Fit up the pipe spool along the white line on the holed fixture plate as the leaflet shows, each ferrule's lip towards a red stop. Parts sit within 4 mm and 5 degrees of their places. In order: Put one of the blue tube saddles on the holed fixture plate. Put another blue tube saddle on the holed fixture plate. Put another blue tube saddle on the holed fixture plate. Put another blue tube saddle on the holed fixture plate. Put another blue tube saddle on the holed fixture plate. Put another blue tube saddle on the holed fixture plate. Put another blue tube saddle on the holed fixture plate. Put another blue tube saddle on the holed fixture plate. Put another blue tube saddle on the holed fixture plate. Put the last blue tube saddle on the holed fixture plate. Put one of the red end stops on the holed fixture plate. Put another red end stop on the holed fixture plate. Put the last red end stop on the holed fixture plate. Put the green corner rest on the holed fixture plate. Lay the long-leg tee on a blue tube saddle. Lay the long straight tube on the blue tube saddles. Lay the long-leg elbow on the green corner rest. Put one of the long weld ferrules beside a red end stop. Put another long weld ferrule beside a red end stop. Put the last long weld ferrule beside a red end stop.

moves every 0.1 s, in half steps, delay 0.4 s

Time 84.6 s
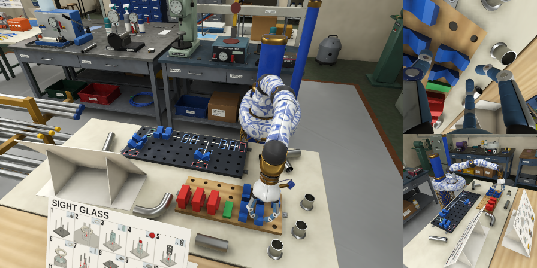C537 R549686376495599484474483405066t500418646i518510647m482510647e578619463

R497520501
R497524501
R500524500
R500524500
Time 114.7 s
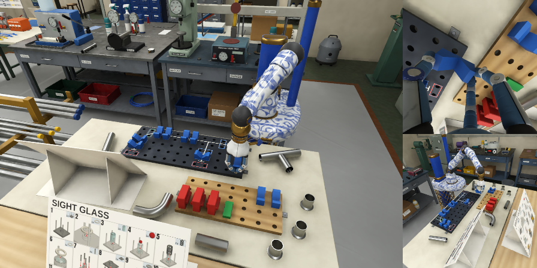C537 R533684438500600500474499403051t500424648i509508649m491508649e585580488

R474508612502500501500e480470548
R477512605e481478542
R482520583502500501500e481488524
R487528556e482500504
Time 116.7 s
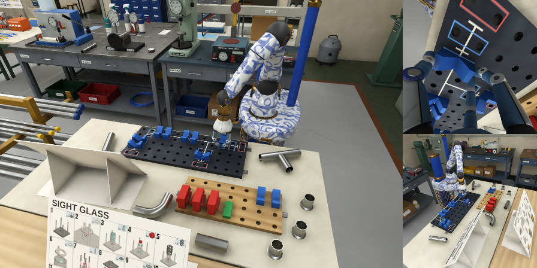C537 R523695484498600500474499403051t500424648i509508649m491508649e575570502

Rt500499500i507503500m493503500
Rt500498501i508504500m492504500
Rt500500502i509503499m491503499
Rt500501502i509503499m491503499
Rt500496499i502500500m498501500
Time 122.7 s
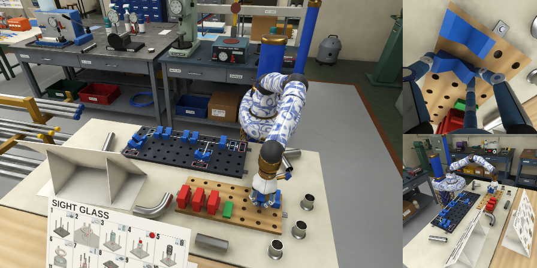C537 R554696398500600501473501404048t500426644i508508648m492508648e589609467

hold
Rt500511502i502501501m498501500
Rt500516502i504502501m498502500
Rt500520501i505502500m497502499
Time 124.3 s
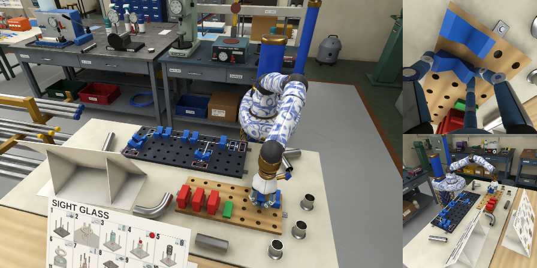C537 R554696398500600501473501404051t500423646i509507647m491507648e589609466

R501462503
R502454501
R500466500
hold
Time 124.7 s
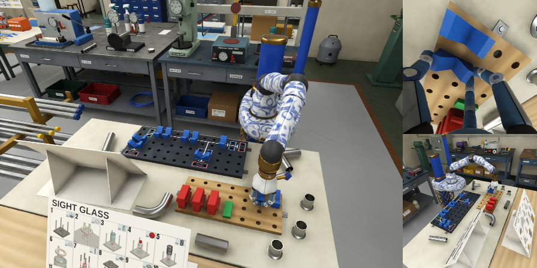C537 R554695398500600501473501404049t500422646i509505648m491505648e589608467

hold
R500498500
R500496504
R493490526
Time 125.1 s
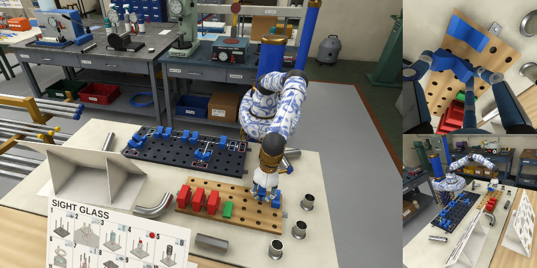C537 R554688398500600501473501404049t500422645i509505647m491505648e589605468

R488484554
R482484583499500502500
R477488601e523428552
R475490611499498502500e516432556
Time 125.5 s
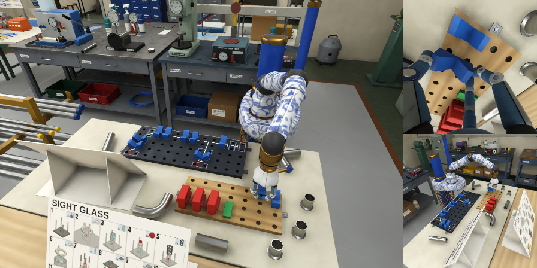C537 R554687400500600501474501404049t500422645i509505647m491505648e589603469

R474492612
R474494612499500502500
R474496612
R473498614501500503500
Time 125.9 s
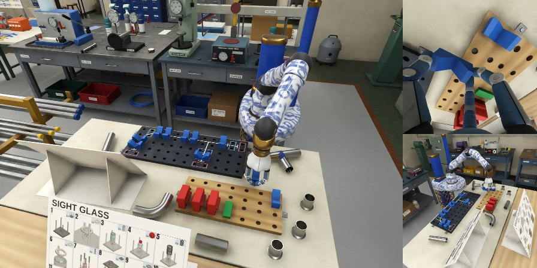C537 R549685419499600499474499403049t500422645i509505647m491505648e593588480

R474500612501500503500
R474502612499500502500e485460560
R474506612499500502500
R475508611
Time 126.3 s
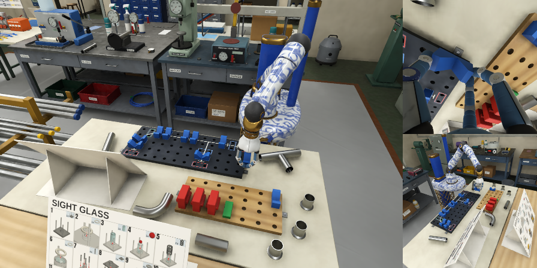C537 R544684443498600497475497403049t500422645i508505647m491505648e592575494

R475512606501500503500
R479522584
R484528557
R490520529
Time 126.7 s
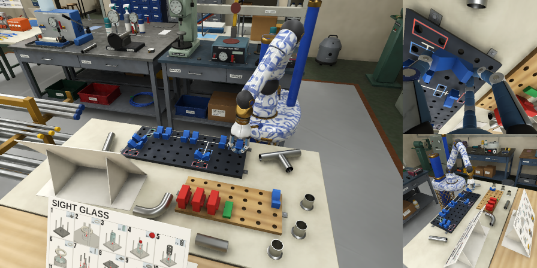C537 R539685467497600495475494403049t500422645i508505647m491505648e587567508

hold
hold
hold
hold
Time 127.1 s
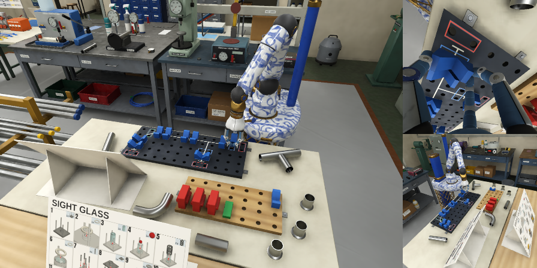C537 R536690480496600495475494403049t500421645i508505647m491504648e583565512

hold
R498504499
R498508499501500498500
R497512501
R499514502
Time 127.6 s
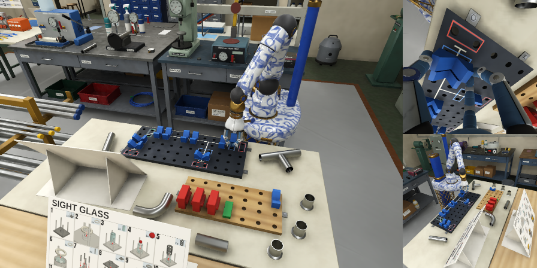C537 R536690480496600495475495403049t500421645i508505647m491504648e583565511

R500514500
R500514500
R500514500
R499512502
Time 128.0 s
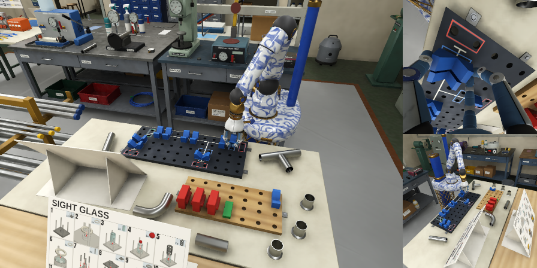C537 R535692480496600496475495403049t500421645i508505647m491504648e582566509

R500506500
hold
Rt500510501i500500499m500501498
Rt500514502i500501499
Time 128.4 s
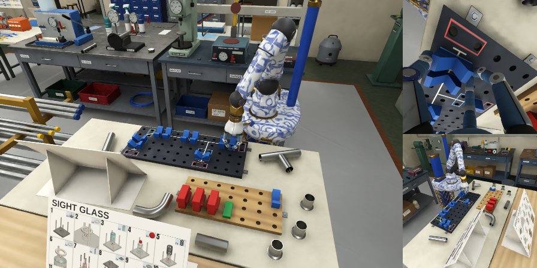C537 R535695480496600496475495403049t500421645i508505647m491504648e581568506

Rt500503502i508504499m492505499
Rt500507505i509502499m491502499
Rt500512506i510500499m489500499
Rt500511506i509501500m493501501
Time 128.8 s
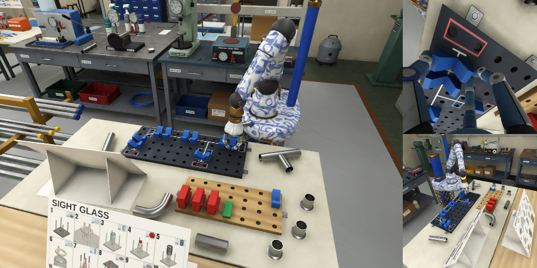C537 R535696480496600496475495403050t500423645i509506647m491506647e581568506

Rt500506504i504501502m498501503
Rt500498501i500501502m502501503
Rt500487495i497500501m503500501
Rt500478488i496500500
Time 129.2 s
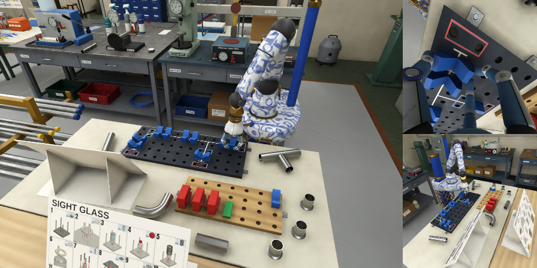C537 R536696481497600496475496403062t500424648i518509646m481509646e581568506

Rt500481488m502499499
Rt500494496m501500499
Rt500510505i500500499
Rt500515508m499501499
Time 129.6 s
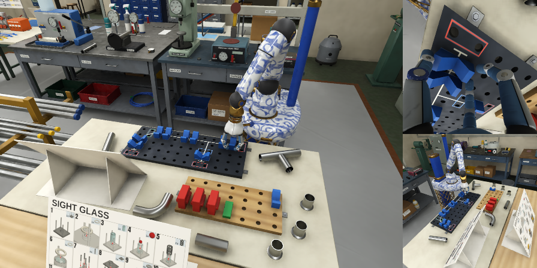C537 R535696480497600497475496403070t500414646i519510648m482510649e581568506

Rt500513506m499501499
R499496502
R500474500
R503452495
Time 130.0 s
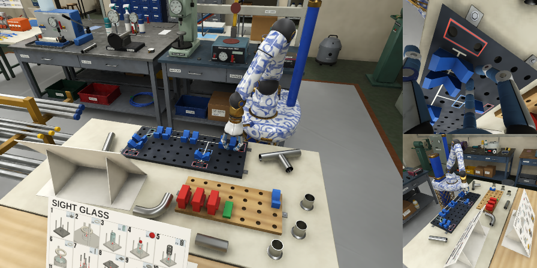C537 R535696480496600496475495403072t500408642i517510647m483510648e581568506

R515448467t500501501e530490525
R528458433498500499500e534500500
R535472410e532510478
R536482404
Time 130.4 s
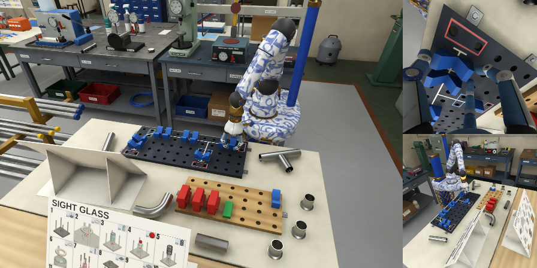C537 R535692480496600496475495403066t500417646i518510647m482510647e582566510

R539490403498500499500
R539492403
R539494403
R539494403496500498500
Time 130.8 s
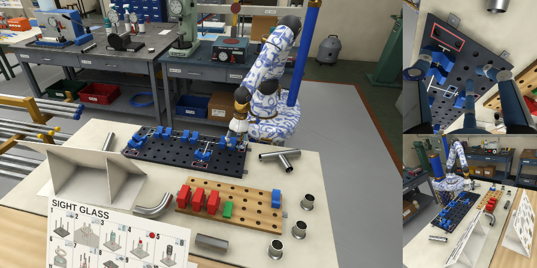C537 R541684466497600495475495403066t500418647i518510647m482510647e589567507

R540496401
R537498402496500500500e525540452
R537500402496500500500
R540500401
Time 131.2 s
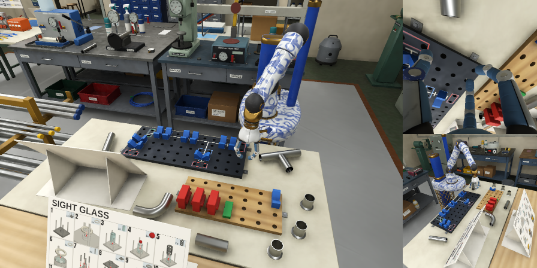C537 R549683445497600495475495403066t500418647i518510647m482510647e595573497

R537502402496500498500
R537504402
R536506404
R533510409496500500500
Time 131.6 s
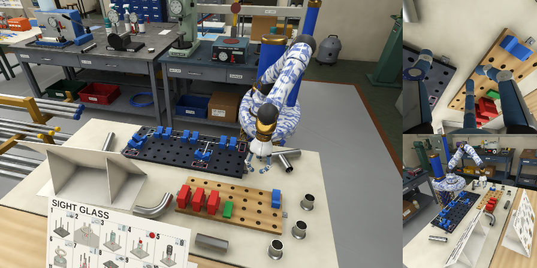C537 R557682424497600494474493404066t500418647i518510647m482510647e599583487

R526520428
R516526452
R507520477
hold
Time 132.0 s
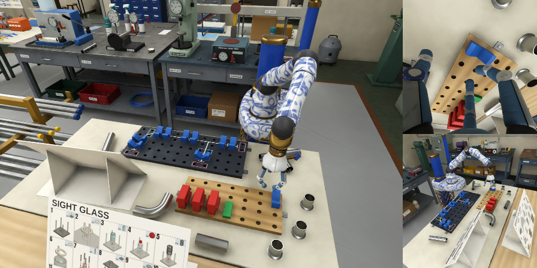C537 R565683403498600494474493404066t500418647i518510647m482510647e599595476

R497500501498500499500
R498498499
hold
R500500500
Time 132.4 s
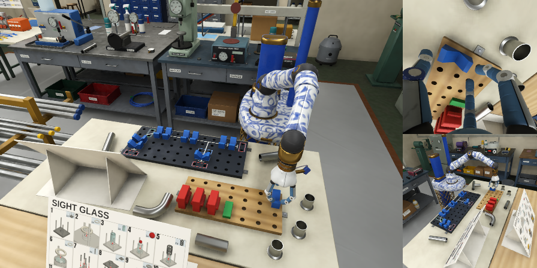C537 R569688394498600492474492404066t500418647i518510647m482510647e599601472

R499506502
R498512499502502501500
R498518499
R498520499e505516491
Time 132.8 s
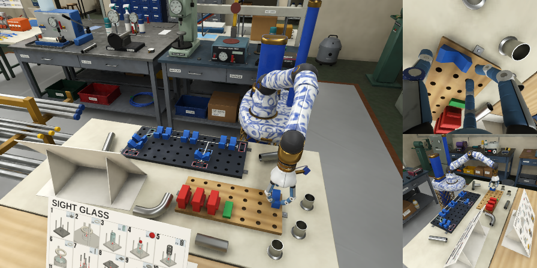C537 R568688394498600492474492404066t500418647i518510647m482510647e598601472

R500520500
R501520498
R500520500
R500516500
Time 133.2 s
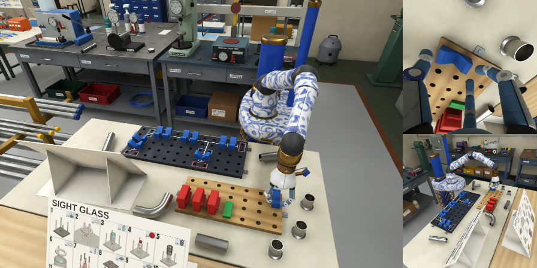C537 R568691394497600493473492404066t500418647i518510647m482510647e599603471

R500508500
Rt500499499
Rt500495498
Rt500495498
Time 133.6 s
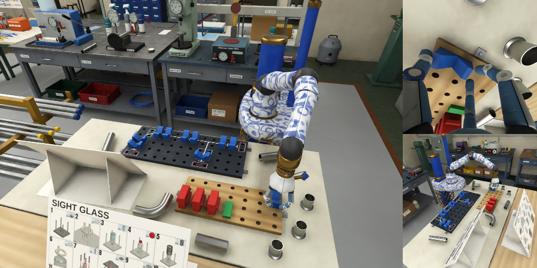C537 R568695394497600493473492404066t500418647i518510647m482510647e599605470

Rt500508500i492495500m508495499
Rt500511501m509495500
Rt500514502i492496500m508495500
Rt500511501i494497499m506496500
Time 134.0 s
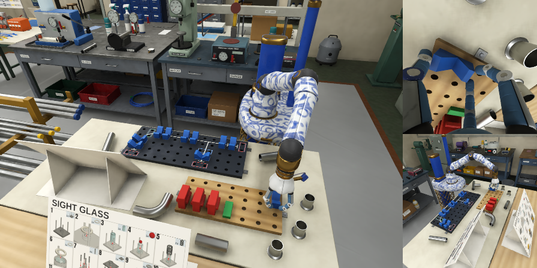C537 R568696394497600493473492404068t500415645i518510647m482510647e599605470

Rt500512502i492494498m508494498
Rt500512502i490491496m510491496
Rt500511503i489488494m511488493
Rt500511504i490486492m510487492
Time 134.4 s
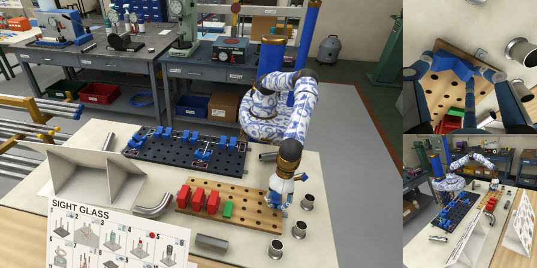C537 R568696394497600493473492404053t500424646i511508648m489508648e599605470

Ri494486493m506487493
hold
hold
hold
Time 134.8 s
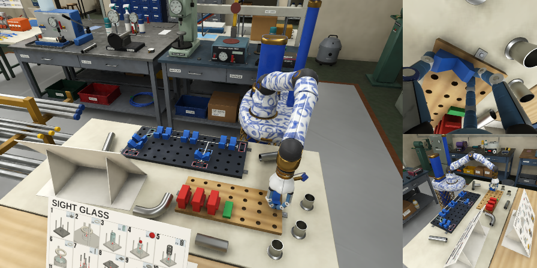C537 R568696394497600493473492404048t500425645i507507648m492507648e599605470

R500488500
R500476500
R500460500
R499454502
